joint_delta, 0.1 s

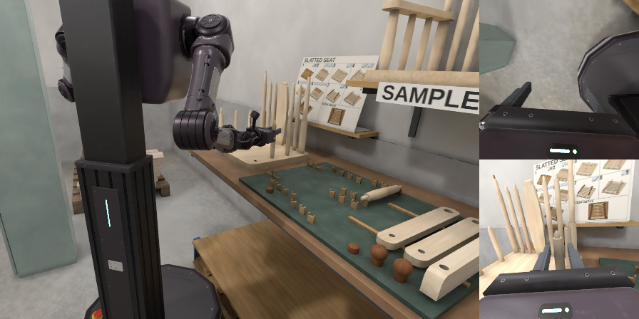R joints -46 3 3 122 30 13 11, 386 -384 923, 88 -48 4, -48 -88 0, 33. L joints 44 43 -124 93 -34 -44 119, 187 270 574, -1 23 -97, -29 -93 -22, 110. Torso joints 741. Base. Camera -720 -475 1162, 93 20 -32, 22 -98 3

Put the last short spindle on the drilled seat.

R500500499501501501499505 B500500500
